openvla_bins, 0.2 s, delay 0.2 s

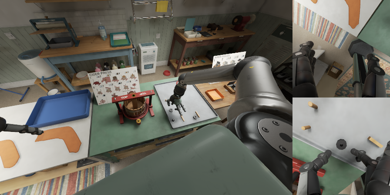R 229 81 849, -1 61 80, 78 50 -37, 47, tips 0 -34 145, 23 103 129, 0 31 146, -23 95 136. L -482 161 343, -17 70 69, 77 -34 54, 126, tips 0 76 145, 23 -74 147, 0 -74 147, -23 -74 147. Base. Head -24 52. Camera 1594, 1 -61 -79

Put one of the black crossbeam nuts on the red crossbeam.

128 137 140 128 124 123 95 128 128 128 128 128 128 128 128 128 128 129 127 128 128 128 128 128 128 255 128 128 128 128 128 128 128 128 128 128 128 128 128 128 128 128 128
